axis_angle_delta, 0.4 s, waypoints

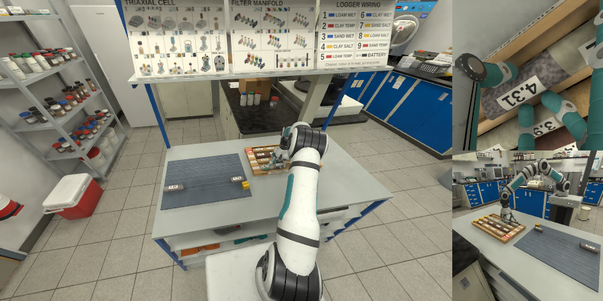R 639 -308 902, -2 0 -100, 100 -4 -2, 36, tips 0 -30 146, 98 -32 141, 14 19 146, -16 19 146, -99 -33 140. Base. Camera 25 169 1664, 72 -14 -68, -18 -98 0

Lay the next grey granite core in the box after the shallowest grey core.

position: -0.4 3.5 5.0; rotation: 0.35 0.94 -0.04 0.1; gripper: 4.9; thumb: 0.0 -0.4 0.0; index: 1.0 -0.3 -0.8; middle: 0.5 0.7 0.1; ring: -0.3 0.7 0.1; little: -0.9 -0.3 -0.7
base: 0.0 0.0 0.0
